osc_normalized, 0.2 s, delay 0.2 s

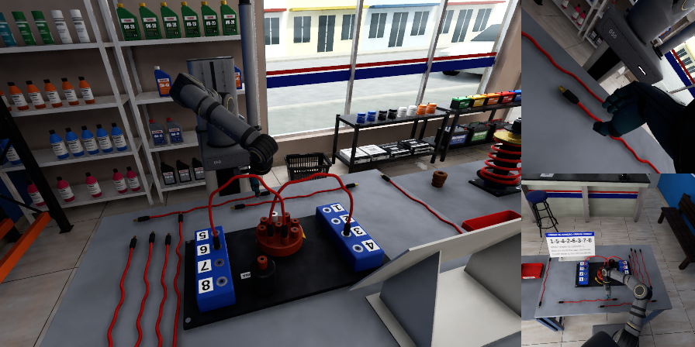R 404 64 74, 5 0 -100, -100 3 -5, 28, tips 13 19 105, 18 60 105, 3 60 105. Base. Camera 1101 -66 531, -86 18 -48, 24 97 -5

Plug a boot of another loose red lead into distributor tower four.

[-0.009, -0.007, -0.009, -0.008, 0.017, 0.001, 0.29, 0.000, 0.000, 0.000, 0.000, 0.000, 0.000, 0.000, 0.000, 0.000, 0.000, 0.000, 0.000]
